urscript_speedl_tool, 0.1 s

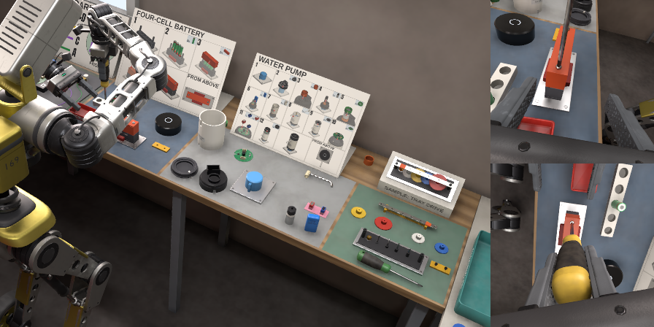R -337 1141 1655, 0 100 0, 11 0 99, 29. L -408 1268 1666, 79 46 -41, -46 0 -89, 80. Base. Camera 1381, 7 67 74, 99 -11 0

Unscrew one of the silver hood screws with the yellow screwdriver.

speedl(in_tool([0.000, 0.000, 0.000, 0.00, -0.02, -2.27]), a=5) # right
rq_move(254) # right
speedl(in_tool([0.000, 0.000, 0.000, 0.00, 0.00, 0.00]), a=5) # left
rq_move(70) # left
set_base([0.000, 0.000, 0.00])
